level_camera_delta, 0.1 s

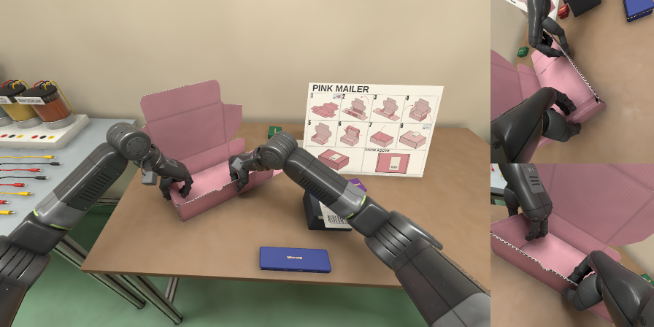R -31 498 432, -18 98 -10, -58 -3 81, 0, tips 18 27 123, 21 39 121, 5 38 120, -10 43 56, -22 42 51. L -211 497 386, -26 96 -10, -82 -27 -51, 26, tips 16 -32 125, 20 -74 127, 2 -72 124, -10 -40 66, -21 -39 60. Base. Head 0 42. Camera 544, 0 69 72, 100 0 0

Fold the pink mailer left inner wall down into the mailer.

R501517499500501499500t501536485i496490494m499491494r500500501l500500500 L500502501500500500485t501486496i502514497m504504500r500500500l500500499 B500500500
